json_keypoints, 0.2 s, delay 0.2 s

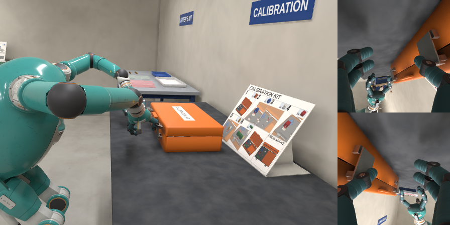R 494 -133 76, 30 65 -70, -95 21 -21, 59, tips 0 -36 145, 12 40 147, -12 41 147. L 483 142 78, 32 -63 -71, 95 21 24, 66, tips 0 42 145, 12 -41 147, -12 -40 147. Base. Camera 349 -1223 441, 21 94 -25, 98 -20 7
{"right": {"points": [458.0, -210.8, 159.9, 531.9, -141.8, 84.2, 456.5, -125.0, 67.1], "thumb": [0.0, -35.6, 145.1], "index": [11.5, 40.5, 146.6], "middle": [-11.5, 40.8, 146.8]}, "left": {"points": [444.9, 217.8, 163.2, 523.6, 151.1, 88.3, 442.2, 133.2, 68.0], "thumb": [0.0, 42.3, 145.3], "index": [11.5, -40.8, 146.9], "middle": [-11.5, -40.5, 146.6]}, "base": [0.0, 0.0, 0.000]}

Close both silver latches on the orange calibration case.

{"right": {"points": [453.3, -210.5, 162.2, 532.5, -142.5, 87.9, 446.6, -123.8, 68.1], "thumb": [0.0, -46.7, 145.7], "index": [11.5, 40.8, 146.6], "middle": [-11.5, 40.6, 146.8]}, "left": {"points": [456.5, 218.2, 162.8, 535.1, 151.5, 87.8, 453.3, 133.5, 67.5], "thumb": [0.0, 41.9, 145.4], "index": [11.5, -40.7, 146.9], "middle": [-11.5, -40.8, 146.6]}, "base": [0.2, 0.1, 0.000]}
